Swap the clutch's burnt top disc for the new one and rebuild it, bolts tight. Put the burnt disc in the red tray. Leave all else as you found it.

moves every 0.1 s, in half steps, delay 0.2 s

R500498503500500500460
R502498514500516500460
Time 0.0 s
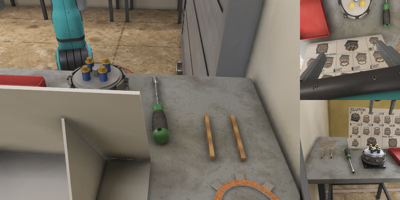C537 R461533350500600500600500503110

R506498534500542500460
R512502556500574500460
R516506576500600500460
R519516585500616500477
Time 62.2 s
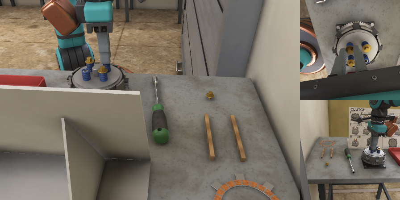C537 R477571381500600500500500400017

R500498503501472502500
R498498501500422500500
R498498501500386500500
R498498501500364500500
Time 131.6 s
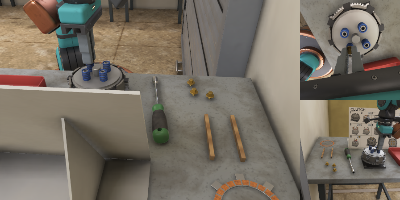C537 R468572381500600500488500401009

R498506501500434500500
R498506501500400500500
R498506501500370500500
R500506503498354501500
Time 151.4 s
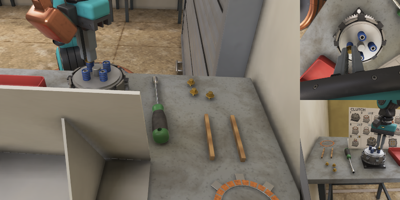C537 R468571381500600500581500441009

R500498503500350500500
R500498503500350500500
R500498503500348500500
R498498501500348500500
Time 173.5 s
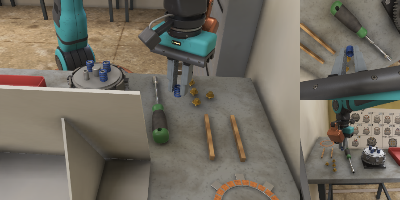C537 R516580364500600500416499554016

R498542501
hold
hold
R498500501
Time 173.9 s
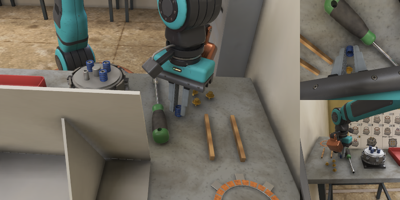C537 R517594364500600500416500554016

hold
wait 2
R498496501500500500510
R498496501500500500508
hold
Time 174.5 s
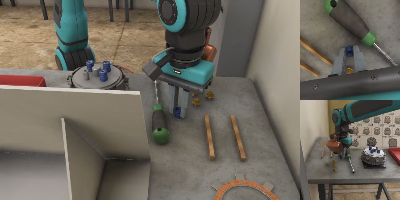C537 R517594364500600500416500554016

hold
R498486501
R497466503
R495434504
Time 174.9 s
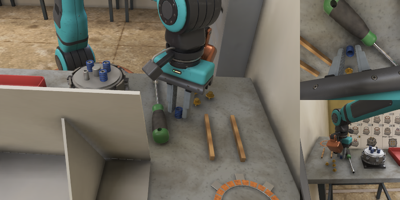C537 R517594364500600500416500554024

R490404506
R477386513
R456382520
R430396530
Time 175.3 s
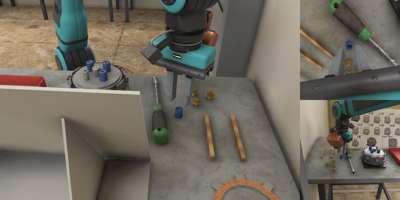C537 R516584364500600500416500554024

R405424541
R386454549
R375478554
R373492556
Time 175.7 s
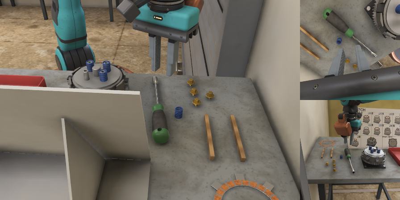C537 R506569369500600500416500554024

R373502556
R388512548
R415526537
R446534523
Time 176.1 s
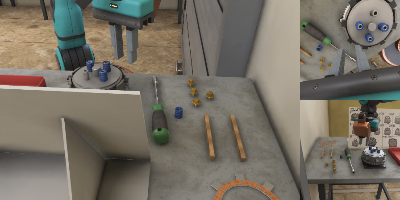C537 R486568377501600500416500554024

R471540512
R487532506
R495520504
hold
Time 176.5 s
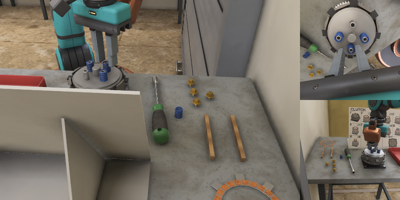C537 R477574381500600500416500554024

hold
hold
hold
R498498501500500500476
hold
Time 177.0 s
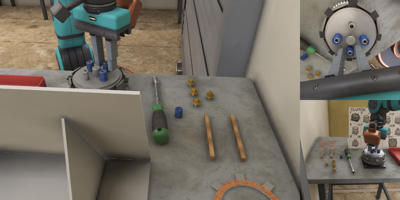C537 R477576381500600500416500554024

hold
hold
R498490501
R498478501
R498462501
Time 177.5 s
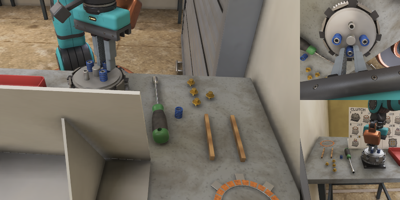C537 R477576381500600500416500554016

R500450503
R508448501
R527452497
R559462491
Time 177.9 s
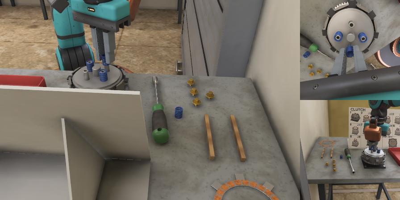C537 R477570381500600500416500554016

R594474486
R622486481
R639494479
R642514479
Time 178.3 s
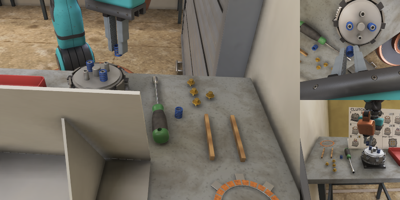C537 R484565380500600500416500554016

R633542482
R609578484
R579610489
R549622495
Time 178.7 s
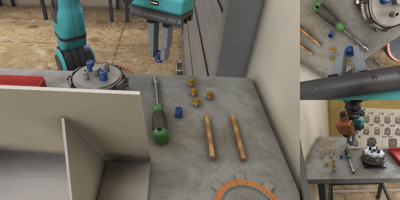C537 R506567376499600500416499554016

R526620499
R508598501
R501572502
R498544501
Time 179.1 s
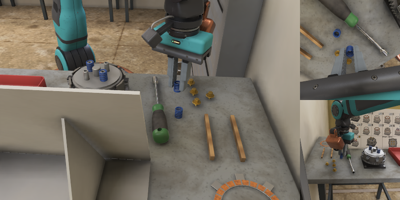C537 R517587374500600500416499554016

hold
R498508501
hold
hold
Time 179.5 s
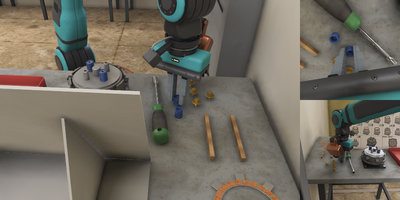C537 R517594374500600500416500554016

hold
R498498501500500500510
R498498501500500500508
hold
hold
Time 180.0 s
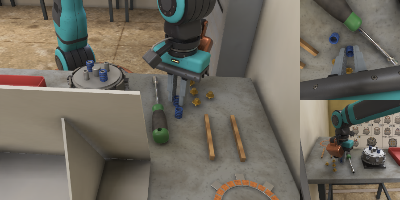C537 R517595374500600500416500554024

R497492503500502500500
R497476503500516500500
R497452503499532498500
R493422501499554498500
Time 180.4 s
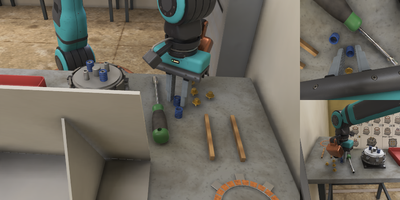C537 R517595374500600500416500554024

R487396501499574498500
R467384499500588500500
R448386498500596500500
R418408498500598500500
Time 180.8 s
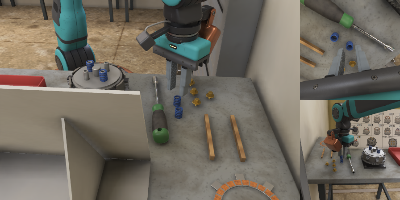C537 R516585374500600500431500573024

R394436495500600500500
R376464495500600500500
R367482494500600500500
R367496494500598500500
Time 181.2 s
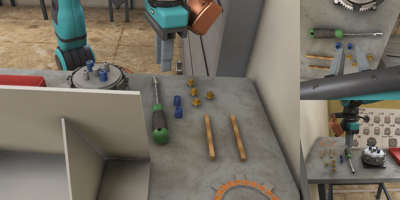C537 R506570373500600500477500597024

R374506493498592501500
R400520495500576503500
R429530498500556503500
R460538500501534502500
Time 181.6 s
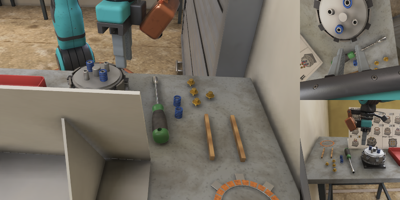C537 R485568372501600500530500595024

R480538502
R493526501
hold
R498504501
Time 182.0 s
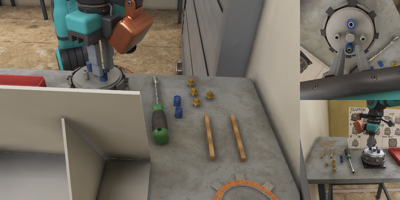C537 R477574372500600501553499585024

hold
hold
hold
R498498501497500500476
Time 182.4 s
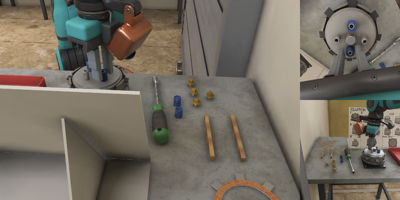C537 R476576372500600501554499584024

hold
hold
R498498501500500500500
R498496501
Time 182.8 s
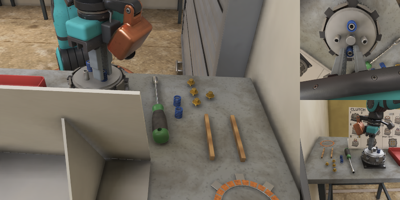C537 R476576372500600500554500584016

R498484501
R500470503
R500454503
R503446503
R514448507
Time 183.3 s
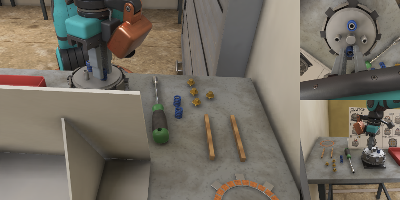C537 R476575372500600500554500584016

R530456513
R561468521
R589480531
R610488537
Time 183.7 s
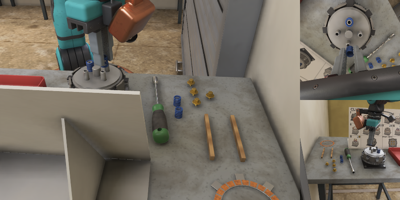C537 R478567372500600500554500584016

R622496542
R625506542
R622522542
R607550537
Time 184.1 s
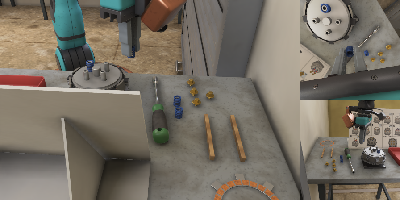C537 R494564377499600500554501584016

R586578531
R560604522
R537616515
R518610508
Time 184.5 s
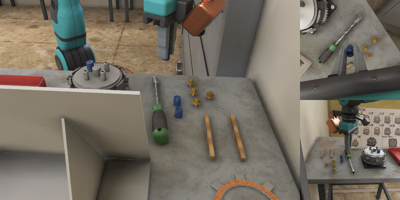C537 R511571383499600500554501584016

R507594505
R501568504
R500544503
R500526503
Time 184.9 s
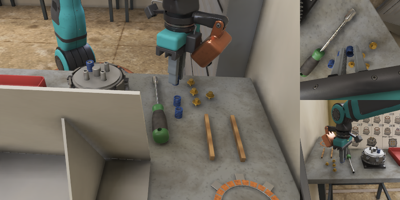C537 R516588384500600500554500584016

hold
hold
hold
hold
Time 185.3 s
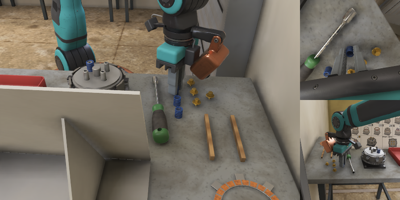C537 R516594385500600500554500584016

R498498501500500500510
R498498501500500500508
hold
hold
R498492501
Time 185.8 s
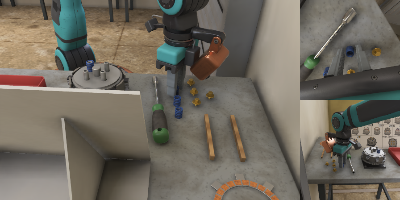C537 R517595385500600500554500584026

R498472501
R496446501
R490412501
R480386502
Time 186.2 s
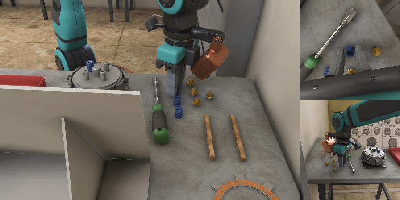C537 R517594385500600500554500584024

R455378500
R428384497
R397414495
R373446495
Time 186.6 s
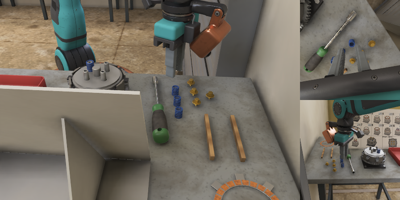C537 R514579384500600500554500584024

R359474494
R352490492
R352498492
R356506494
